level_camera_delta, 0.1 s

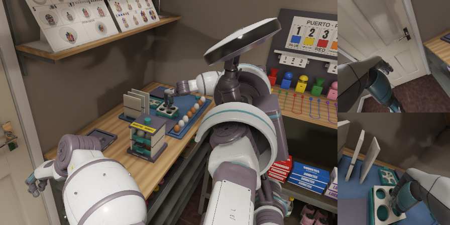R 42 848 1540, -6 98 19, -47 -19 86, 0, tips 22 44 153, 26 70 156, 9 56 79. L -304 627 534, -1 100 0, 96 1 -29, 119, tips 22 14 152, 30 -130 154, 6 -130 154. Base. Camera 931, 3 51 86, 100 -5 0

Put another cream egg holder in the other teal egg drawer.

R502504495498500499500t504516495i502483493m500500500 L500500500 B500500500
